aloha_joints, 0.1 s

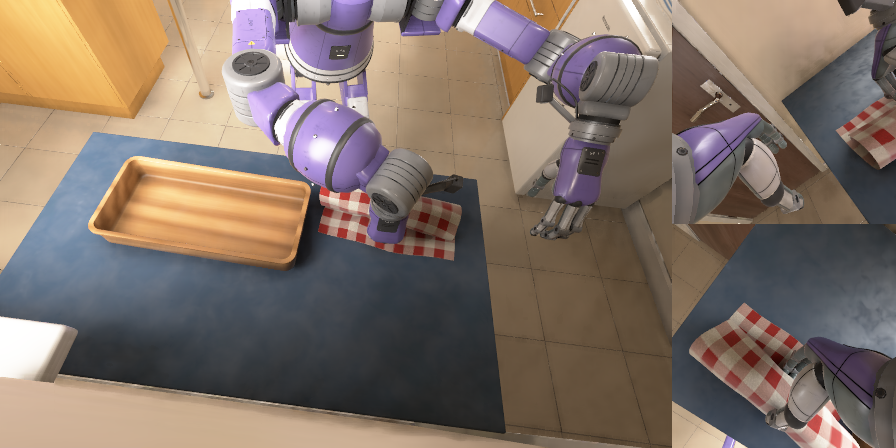R joints 127 8 -87 52 -76 99 -118, 549 23 41, -75 24 -61, 60 -13 -79, 50, tips 16 12 124, 21 77 126, 4 76 126, -13 73 122. L joints 108 52 -48 91 70 -82 13, 623 262 109, 1 0 -100, -95 31 -1, 70, tips 15 -4 124, 21 -89 125, 4 -89 126, -13 -90 122. Torso joints 287. Base. Camera 874 -166 597, -48 12 -87, 15 99 5
[1.888, 0.903, -0.836, 1.593, 1.219, -1.433, 0.226, 0.73, 0.015, -0.004, 0.124, 0.021, -0.089, 0.125, 0.004, -0.089, 0.126, -0.013, -0.090, 0.122, 2.214, 0.135, -1.518, 0.913, -1.328, 1.722, -2.065, 0.52, 0.016, 0.012, 0.124, 0.021, 0.077, 0.126, 0.004, 0.076, 0.126, -0.013, 0.073, 0.122, 0.287, 0.000, 0.000, 0.000]

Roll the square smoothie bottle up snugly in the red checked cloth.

[1.888, 0.903, -0.835, 1.594, 1.219, -1.433, 0.226, 0.73, 0.015, -0.004, 0.124, 0.021, -0.089, 0.125, 0.004, -0.089, 0.126, -0.013, -0.090, 0.122, 2.221, 0.139, -1.523, 0.922, -1.340, 1.715, -2.061, 0.36, 0.016, 0.025, 0.123, 0.021, 0.070, 0.125, 0.004, 0.072, 0.125, -0.013, 0.073, 0.121, 0.287, 0.000, 0.000, 0.000]
